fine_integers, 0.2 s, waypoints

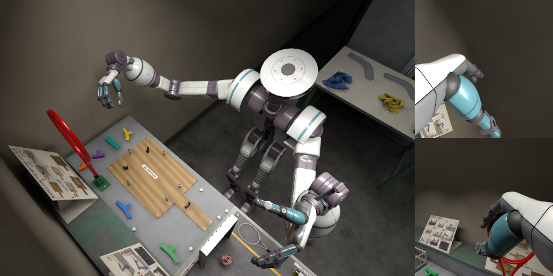R 603 -563 595, 34 67 -66, 83 11 54, 36, tips 21 30 153, 30 86 155, 6 86 155. L 714 323 905, 69 -71 15, -71 -63 31, 119, tips 21 14 152, 30 -130 154, 6 -130 154. Base. Camera 961 322 1596, -44 -35 -83, -68 73 5
60321,-56268,59470,-15938,-22462,-12394,3563,2148,2989,15326,2968,8592,15474,596,8592,15450,71396,32335,90518,15968,-3916,16332,11900,2138,1352,15194,2993,-12957,15361,579,-13007,15449,0,0,0

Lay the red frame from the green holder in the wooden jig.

63940,-58633,52400,-12910,-24831,-16308,3583,2158,2960,15333,2966,8616,15436,596,8505,15405,71401,32353,90511,15991,-3902,16303,11900,2133,1348,15195,2993,-12954,15362,579,-13005,15450,-51,-19,0
